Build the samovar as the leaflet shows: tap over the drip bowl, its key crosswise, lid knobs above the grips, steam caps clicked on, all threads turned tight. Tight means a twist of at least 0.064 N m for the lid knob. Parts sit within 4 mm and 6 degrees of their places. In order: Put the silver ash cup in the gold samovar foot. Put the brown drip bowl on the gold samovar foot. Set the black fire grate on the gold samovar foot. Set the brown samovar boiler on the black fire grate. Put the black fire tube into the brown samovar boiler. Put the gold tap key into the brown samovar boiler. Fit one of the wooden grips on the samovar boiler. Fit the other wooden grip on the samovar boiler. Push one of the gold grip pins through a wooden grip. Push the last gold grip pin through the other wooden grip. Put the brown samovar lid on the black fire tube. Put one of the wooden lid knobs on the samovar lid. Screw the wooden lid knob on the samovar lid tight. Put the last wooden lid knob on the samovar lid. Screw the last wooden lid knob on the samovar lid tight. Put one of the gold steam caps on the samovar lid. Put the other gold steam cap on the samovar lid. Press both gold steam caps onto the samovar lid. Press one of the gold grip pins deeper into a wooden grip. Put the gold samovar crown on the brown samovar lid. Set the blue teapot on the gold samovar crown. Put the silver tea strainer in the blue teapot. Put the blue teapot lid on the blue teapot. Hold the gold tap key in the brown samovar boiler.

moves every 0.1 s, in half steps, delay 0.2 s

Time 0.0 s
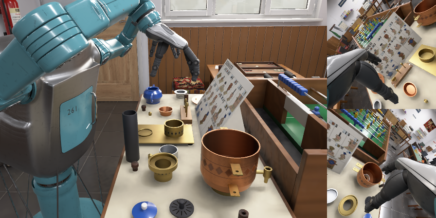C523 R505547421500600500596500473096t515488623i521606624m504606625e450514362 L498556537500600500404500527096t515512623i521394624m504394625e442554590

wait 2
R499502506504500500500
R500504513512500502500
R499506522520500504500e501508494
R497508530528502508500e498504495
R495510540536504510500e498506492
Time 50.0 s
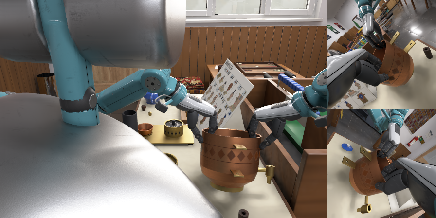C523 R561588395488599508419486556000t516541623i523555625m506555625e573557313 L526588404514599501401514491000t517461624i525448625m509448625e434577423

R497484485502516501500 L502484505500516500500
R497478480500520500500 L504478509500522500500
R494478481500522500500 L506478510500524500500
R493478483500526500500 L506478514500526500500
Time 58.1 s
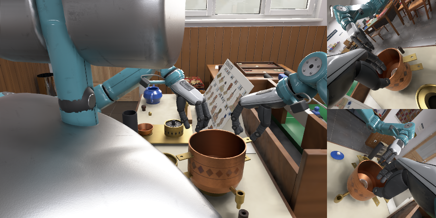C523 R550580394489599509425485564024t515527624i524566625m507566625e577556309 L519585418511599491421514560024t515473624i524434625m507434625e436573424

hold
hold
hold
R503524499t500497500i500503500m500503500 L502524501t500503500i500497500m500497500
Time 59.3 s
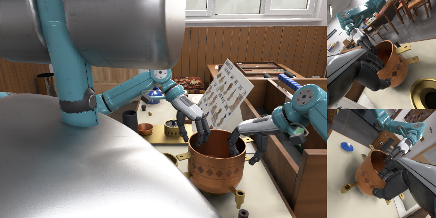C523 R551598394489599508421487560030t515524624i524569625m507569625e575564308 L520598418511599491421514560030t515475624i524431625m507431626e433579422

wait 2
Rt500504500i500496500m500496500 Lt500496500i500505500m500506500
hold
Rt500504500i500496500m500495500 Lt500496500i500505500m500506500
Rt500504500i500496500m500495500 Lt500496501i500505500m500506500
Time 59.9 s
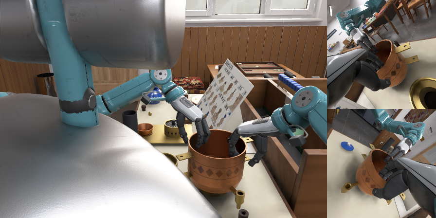C523 R551598394489599508421487560024t515527624i524566625m507566625e575564308 L520598418511599491421514560023t515473624i524434625m507435626e433579422

Ri500496500m500495500 Lt500497500i500505500m500506500
Rt500503500i500496500m500495500 Lt500496500i500506500m500506500
Rt500503500i500496500m500495500 Lt500495500i500506500m500506500
Rt500503500i500496500m500495500 Li500506500m500506500
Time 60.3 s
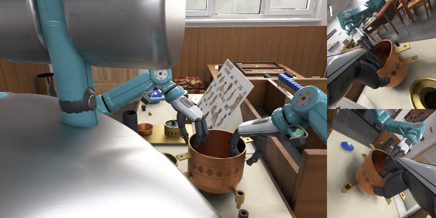C523 R551598394489599508421487560016t515531624i524562625m507561625e575564308 L520598418511599491421514560014t515469624i524440626m507441626e433579422

Rt500503500i500495500m500495500 Lt500495500i500506500m500506500
Rt500504500i500495500m500495500 Lt500495500i500506500m500501500
Ri500495500m500500499 Lt500495500i500502500m500501499
Rt500504500i500499500m500501499 Lt500496498i499504498m499505497
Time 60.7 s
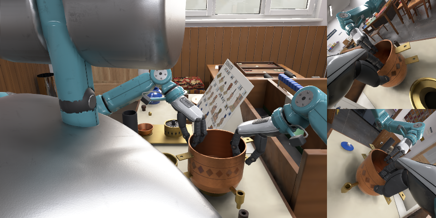C523 R551598394489599508421487560008t515534624i524557625m507556626e575564308 L520598418511599491421514560003t515464625i524446626m507447627e433579422

Rt500504500i500501499 Lt501486495i497510496m499511495
Rt500504500i500501499 Lt503477490i496514494m498514493
Rt500504500 L497500501t503472488i496513494m498513493
Rt500504500 Li496512494
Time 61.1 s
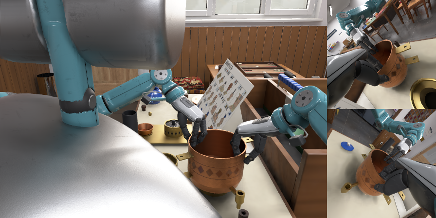C523 R551598394489599508421487560004t516539624i524557625m507557625e575564308 L520598418511599491421514560000t515463625i524449626m507449625e434579422

Rt500504498i499497499m499497499 Lt504472487
Rt501514494i498492497m499492496
Rt502523489i497488495m499488494
Rt503524489i497487495m499488494 Lt503475489i498514494
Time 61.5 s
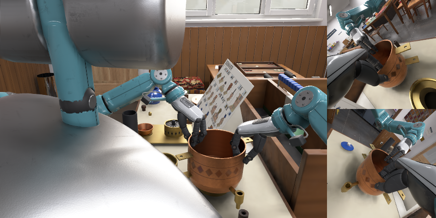C523 R551598394489599508421487560001t516541624i524557625m506557625e575564308 L520598418511599492421514560000t515462624i523448626m506449625e433579422

R500496500 L500496500
R500490500 L500492500
R500480500 L500482500
R500468500t502522489 L498468499
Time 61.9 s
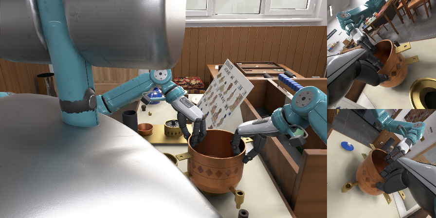C523 R551598394489599508421487560000t516542623i523556625m506556625e576564308 L520598418511599491421514560000t516462624i527449626m507449625e433579422

R498458499 L498456499
R499448497 L498448499e507472508
R501454498 L500456500
R500474500 L498476499
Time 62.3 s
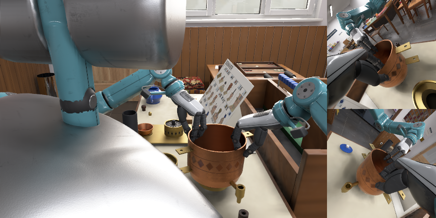C523 R551591394489599508421487560000t515542623i523556625m506556625e576561309 L520591418511599492421514560000t516462624i527449626m507449625e435576423

hold
hold
hold
R499494497
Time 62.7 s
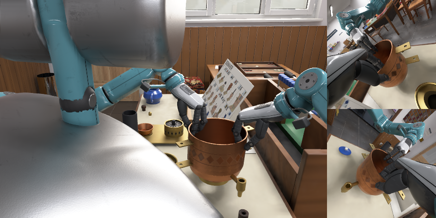C523 R551588394489599508421487560000t515542623i523556625m506556625e576559309 L520588418511599492421514560000t516462624i527449626m507449625e435574424

R501494498 L500494500500502500500
R503484495500504500500 L506484501500506500500t501474488i493514493m498512494
R506472489500510500500 L513474500500510500500
R507462486502514501500 L518464500500514500500
R508458484502516501500e519478474 L521458502500516500500t502473488m503513493
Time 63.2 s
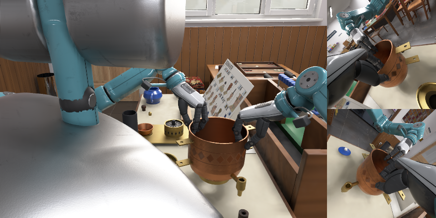C523 R552586393490599508423487563000t515543623i523556625m506556625e577558308 L521586418511599491423514563000t516463624i527449625m502449626e438573424

R509450482500518500500e519472472 L527448505500520500500m503514492
R510442481500522500500e519470472 L529442504502522501500
R510438481500524500500e518468471 L532438503502524501500i493514493m501512493
R510436481501524498500e514466473 L534436504500524500500i493515493m498510494
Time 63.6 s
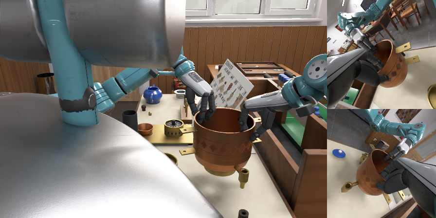C523 R553576390491599510433486573000t515543623i523556625m506556625e581553302 L527576419510599490433514573000t517463624i527449625m507449626e450566424

R507440483501522498500e510468476 L531440505501522498500
R506448485500520500500e508470481 L528448503501520498500t501473488i497514494m497510495
R504456488500518500500t501521490m499488494e506474485 L521456502502516501500
R503462490500514500500e503478490 L517464502502512501500i501513495m499512494
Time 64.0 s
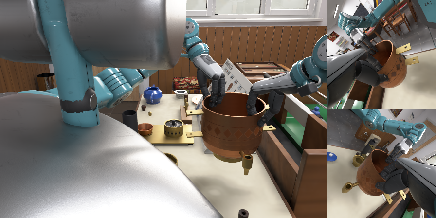C523 R555564386493599512447487584000t515543623i523556625m506556625e583547297 L534564420508599488447515584000t515462624i519449625m506448626e464553420

R501476494e501486494 L511476501
R501488498500502500500 L503490499501502498500
hold
hold
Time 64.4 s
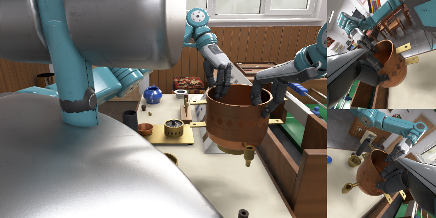C523 R556560386494599512451487586000t514542623i523556625m505556625e583544296 L536560420508599488451514586000t516462624i524449626m509449626e469546417

hold
B496505496
B490514490
L496494500 B483524483
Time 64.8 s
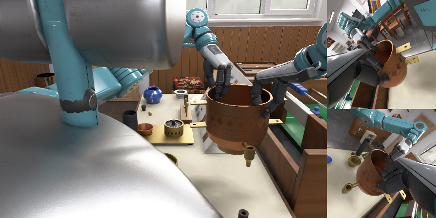C523 R555561385494599512451487586000t514542623i523556625m505556625e582544296 L536561419508599488452514586000t516462624i524449626m509449626e469547417

B476533478
B471541472
B468547468
B465551465
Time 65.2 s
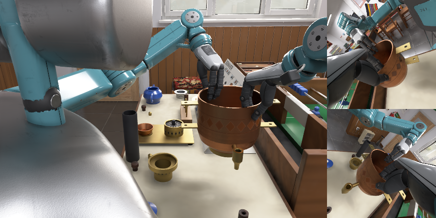C523 R545560381495599512457487589000t514542623i523556625m505556625e566544290 L528560417507599488457514589000t516462624i524449626m509449626e461546418

R498496499 B464553464
Lt499474488i496513494 B464553464
B466550465
B468546468
